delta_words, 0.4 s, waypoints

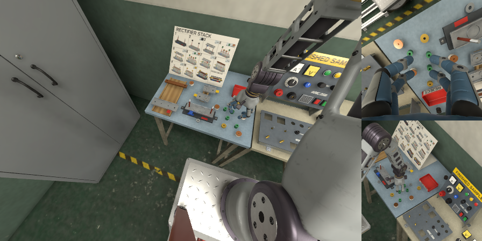R 303 558 360, 0 100 1, -70 -1 71, 32, tips 18 -24 146, 18 24 146, -18 24 146, -18 -25 146. Camera 1502, 0 88 48, 100 0 0

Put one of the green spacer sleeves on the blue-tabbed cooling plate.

R right 37 down 59 near 15 ccw 22 close 14t500504500i500494500m500495500r500506500
